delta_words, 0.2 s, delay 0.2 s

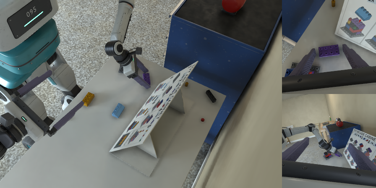R -215 697 498, 59 7 80, 73 37 -57, 128. L 64 1044 826, 57 82 5, 8 0 -100, 88. Base. Camera 1824, 3 82 57, 100 -4 0

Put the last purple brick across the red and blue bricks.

R right 0 L right 0 close 36
